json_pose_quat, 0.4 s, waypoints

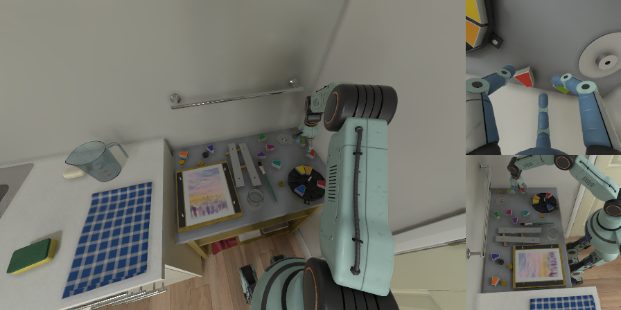R 526 -335 68, -1 -19 -98, 96 -26 4, 55, tips 0 -58 147, 21 12 147, -22 12 147. Base. Camera 46 191 700, 61 -16 -78, -25 -97 0
{"arm": {"position": [0.526, -0.335, 0.068], "rotation": [0.074, 0.793, 0.602, -0.062], "gripper": 0.055, "thumb": [0.000, -0.058, 0.147], "index": [0.021, 0.012, 0.147], "middle": [-0.022, 0.012, 0.147]}, "base": [0.000, 0.000, 0.000]}

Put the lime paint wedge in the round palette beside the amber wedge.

{"arm": {"position": [0.590, -0.355, 0.054], "rotation": [0.105, 0.747, 0.649, -0.100], "index": [0.020, 0.012, 0.147], "middle": [-0.021, 0.012, 0.147]}}
